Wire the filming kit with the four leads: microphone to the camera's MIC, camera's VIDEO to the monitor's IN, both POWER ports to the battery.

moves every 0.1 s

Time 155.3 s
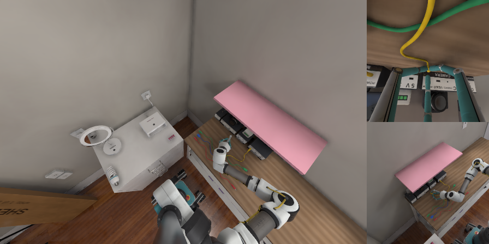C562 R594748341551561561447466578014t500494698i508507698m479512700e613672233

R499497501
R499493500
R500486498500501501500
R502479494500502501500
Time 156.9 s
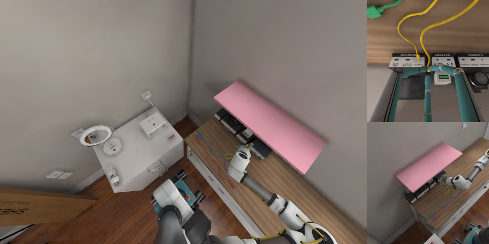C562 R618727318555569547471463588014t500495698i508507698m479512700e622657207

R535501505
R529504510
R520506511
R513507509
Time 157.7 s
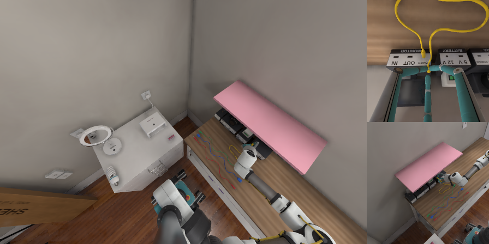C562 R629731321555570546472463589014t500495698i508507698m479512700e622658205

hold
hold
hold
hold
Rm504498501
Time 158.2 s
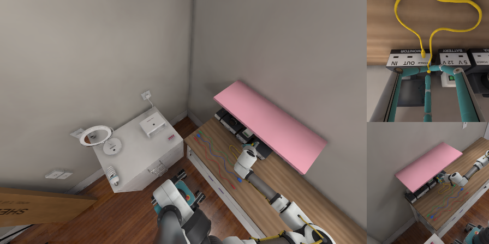C562 R629731321555570546472463589014t500495698i508507698m479512700e622658205

hold
Rm504498501
Rm505497500
Rm506497500
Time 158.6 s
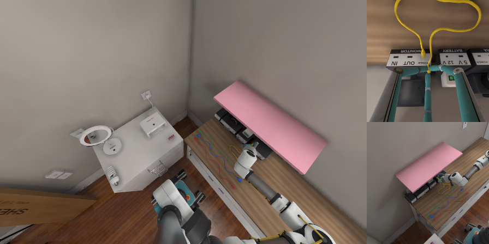C562 R629731321555570546472463589009t500495698i508507698m485509701e622658205

Rm506496499
hold
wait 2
R499500500m503499500
hold
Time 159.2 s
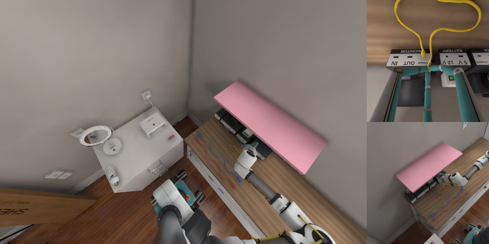C562 R629731321555570546472463589006t500495698i508507698m490506700e622658205

R499501500
Ri496494497m503498499
Rm504497499
R499501500m506496498
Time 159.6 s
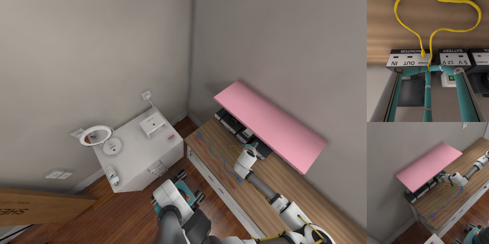C562 R629731321555569547472462588005t500495698i508507698m491506700e622658205

hold
hold
Rt500494501i499495501m502498499
Rt500493502i500494501m503497499
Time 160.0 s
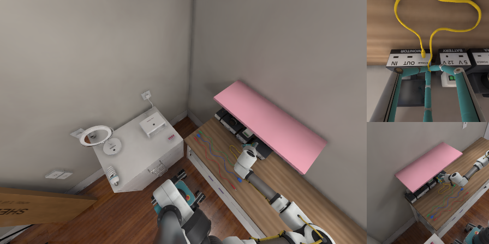C562 R629731321555569547472462588006t500494699i509507698m491505700e622658205

Rt500493502i500493501
Rt500493502i500494501
Rt500496500m503498499
Rt500499500i499498500
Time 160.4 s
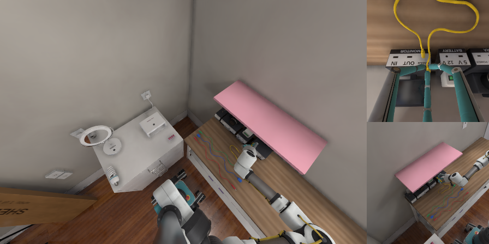C562 R629731321555569547472462588012t500485701i511503701m490504700e622658205

hold
Ri499505499
Ri500507499
R499501500i500507499
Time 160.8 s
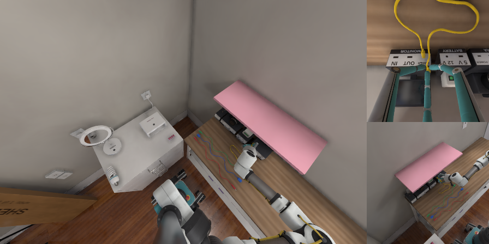C562 R629731321555569547472462588012t500486701i510507700m490504700e622658205

Ri500500499
Ri499497500
Ri499496500
hold
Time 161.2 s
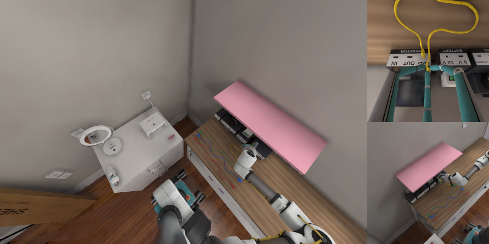C562 R629731321555569547472462588012t500486701i509507699m490504700e622658206

R499502499501497498500
R499502498504493495500
R499503497505491494500
hold
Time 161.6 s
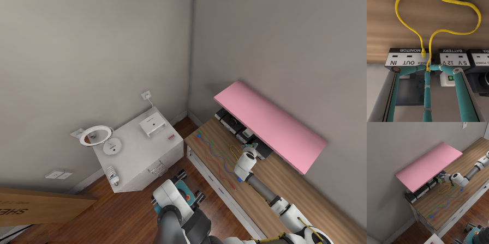C562 R629731321555566552466461586012t500486701i509506699m490504700e622660202

Ri500499500
Rt500500499i500498500
Ri501497501
Rm503497499
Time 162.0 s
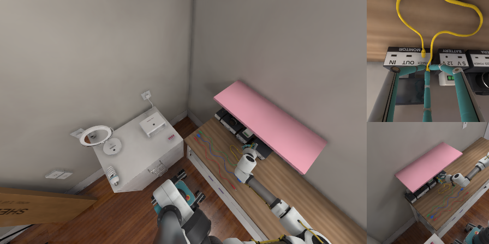C562 R629731321554564555463460584012t500486700i510505700m490504700e622661200

Ri500498500
R498500501i498499499
R498500502i498501499
Ri498502499
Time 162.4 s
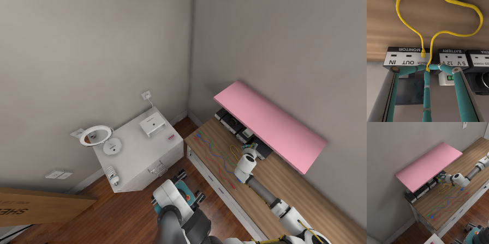C562 R629731321554564555463460584011t500486700i510504700m489503700e622661201

Ri498504499
Ri500502499m503498499
Ri501500500m503497499
hold
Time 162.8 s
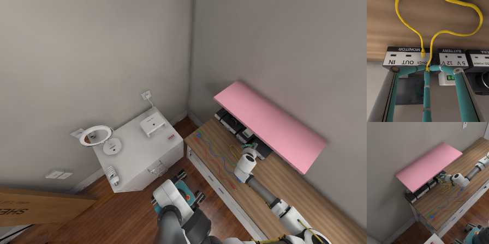C562 R629731322554564555463460584012t500486700i509507699m490502700e622661201

Ri501499501
R498500500
R499499500i500499500
Rt500503501i496497500
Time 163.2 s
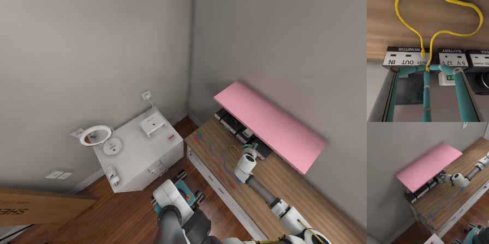C562 R629731322554564555463460584012t500486700i510506700m489502700e622661201

Rm503497499
Rt500504500
Rt500505499i495497499
Rt500506499i494497499
